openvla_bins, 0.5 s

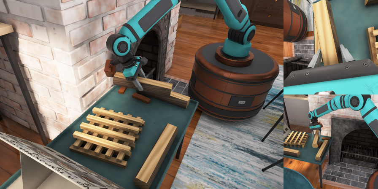R 3 -53 953, 44 67 59, -28 73 -62, 57. Base. Camera 1100, 3 -80 -60

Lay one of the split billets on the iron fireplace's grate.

128 128 128 128 128 128 102 108 118 128
